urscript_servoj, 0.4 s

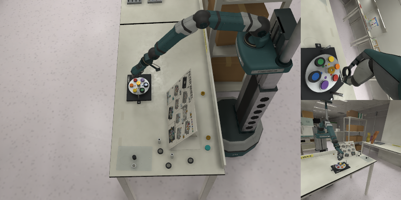R joints -2 68 70 1 -30, 778 20 1037, 14 -29 -95, 91 42 0, 18, tips 15 23 124, 15 67 125, 7 45 63. Torso joints 899. Base. Camera 649 1154 2565, 3 -52 -85, -100 4 -6
servoj([-0.0324, 1.1810, 1.2250, 0.0237, -0.5170])
rq_move(206)
set_thumb([0.015, 0.023, 0.124])
set_index([0.015, 0.067, 0.125])
set_middle([0.007, 0.045, 0.063])
set_torso([0.899])
set_base([0.000, 0.000, 0.0000])

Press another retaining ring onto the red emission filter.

servoj([0.0089, 1.3938, 0.9922, 0.0375, -0.5238])
rq_move(247)
set_thumb([0.016, 0.031, 0.123])
set_index([0.017, 0.060, 0.124])
set_base([0.000, 0.000, -0.0001])
